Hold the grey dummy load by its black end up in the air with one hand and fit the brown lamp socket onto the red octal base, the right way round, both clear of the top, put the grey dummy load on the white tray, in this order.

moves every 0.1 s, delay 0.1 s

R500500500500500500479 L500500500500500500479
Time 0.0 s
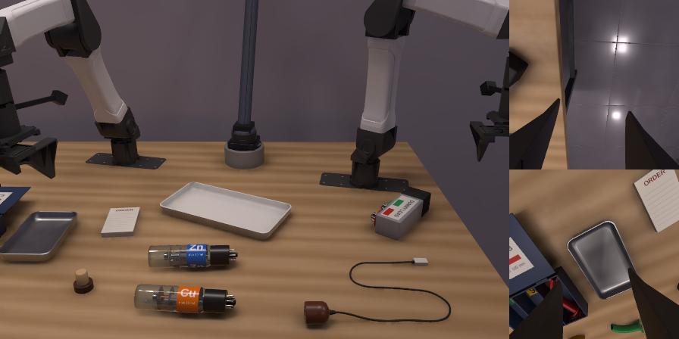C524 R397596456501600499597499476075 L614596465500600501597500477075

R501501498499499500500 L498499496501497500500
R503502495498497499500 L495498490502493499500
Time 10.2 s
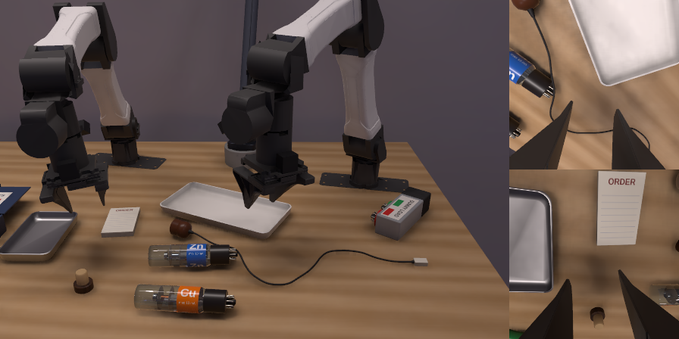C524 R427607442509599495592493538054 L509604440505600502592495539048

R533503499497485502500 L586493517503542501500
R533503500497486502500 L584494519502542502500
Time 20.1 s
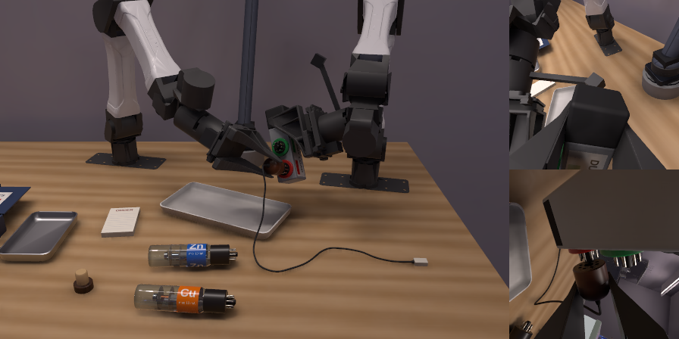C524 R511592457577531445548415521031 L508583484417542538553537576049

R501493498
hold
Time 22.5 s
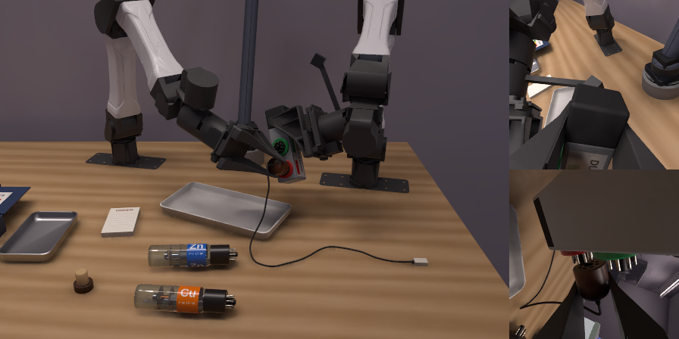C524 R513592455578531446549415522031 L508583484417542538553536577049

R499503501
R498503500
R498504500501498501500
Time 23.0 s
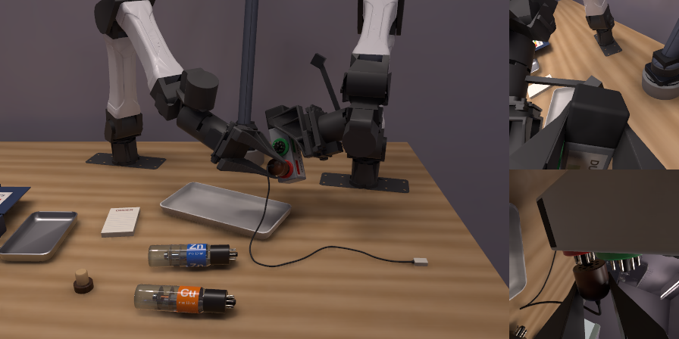C524 R512593455578532447549415522031 L508583484417542538553536577049

hold
R501500500500501500500
R501500498500502499500
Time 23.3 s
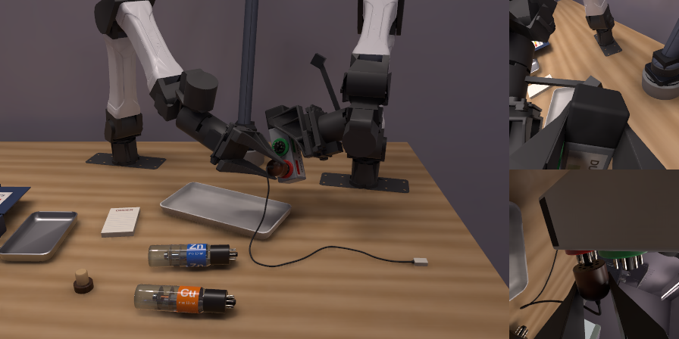C524 R513593455579532447549416522031 L508583484417542538553536577049

R501502501501502499500 L497493498499499506500
R501505504502501499500 L497492497497500508500
R503507509504499500500 L496491495495500510500
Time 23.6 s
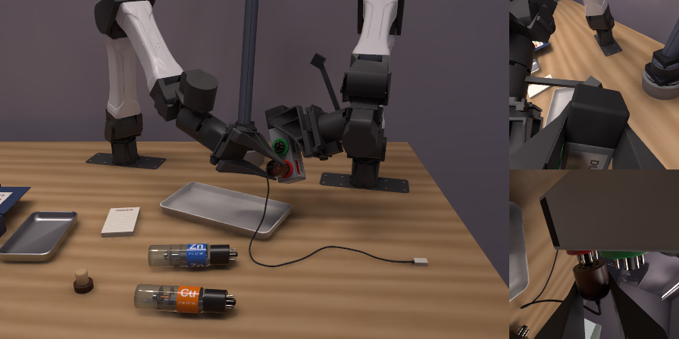C524 R512593455578532447549415521031 L508583484417541537553537576049

R504508514504496500500 L495489494493500511500
R506511519506494501500 L495487492490500513500
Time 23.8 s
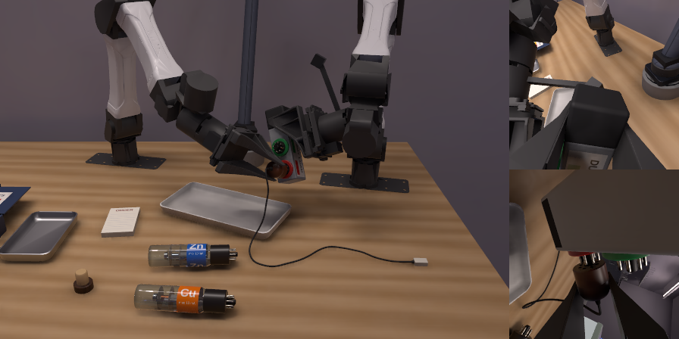C524 R513594456578532447549415520031 L508583484417541538553537576049

R506514524507492502500 L494485490488500515500
R506516526508491502500 L493485489486500517500
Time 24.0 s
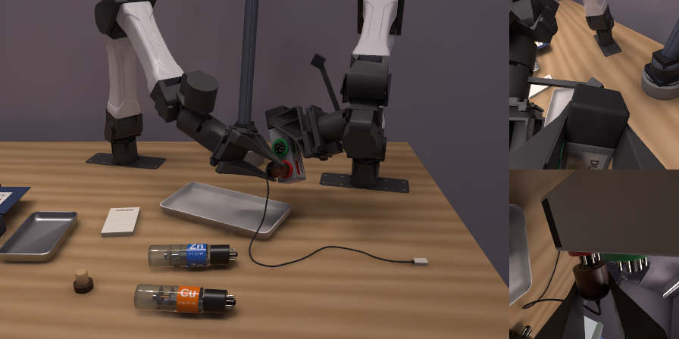C524 R513594456578532447549415520031 L508583484417542537553536577049

R506517527509491503500 L493484488485500518500
hold
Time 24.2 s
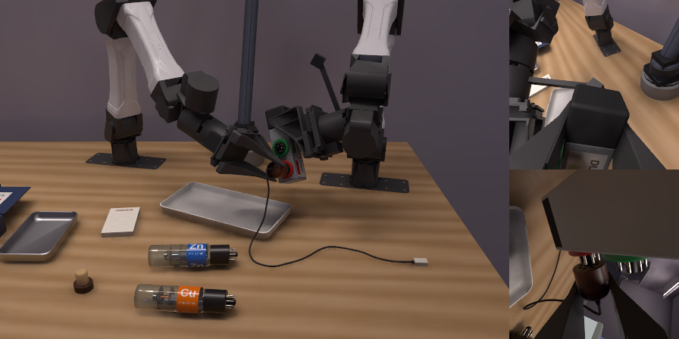C524 R513594457578532447549415520031 L508583484417541538553536577049

hold
hold
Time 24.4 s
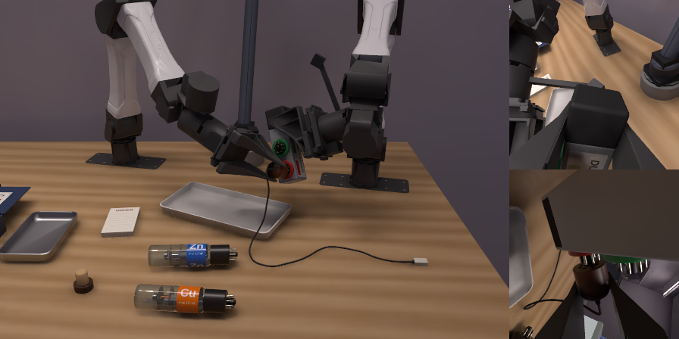C524 R513594457578532446549415520031 L508583484417542537553537577049

R501506513505493502500 L494486493491500513500
R498498502501495501500 L496487497497500508500
R497494497500496501500 L497489499500500506500
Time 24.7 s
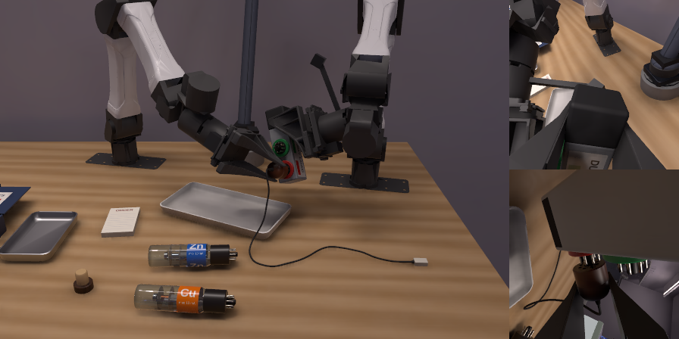C524 R513594456578532446549415520031 L508583484417542537553537576049

R497493496499497500500 L498491500502499504500
R498495498 L498493502
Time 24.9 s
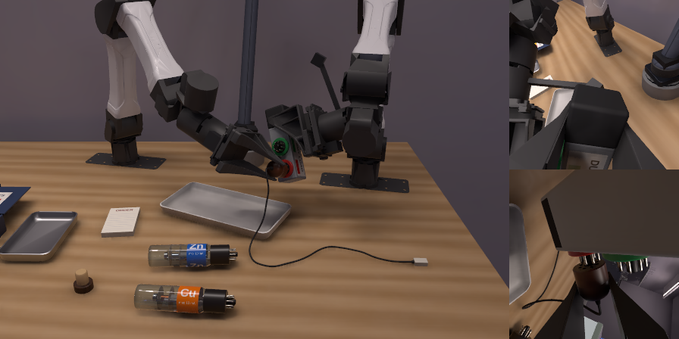C524 R513593455579532447549415521031 L508582484417541537553538576049

R499497499499499500500 L498494501503499503500
R500498501 L498494501
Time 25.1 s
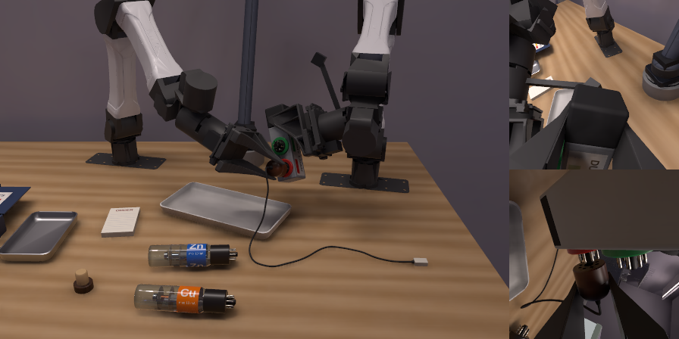C524 R512593455579532447549415521031 L508582484417541538553537576049

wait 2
R500500504501500501500
R499501505503501501500
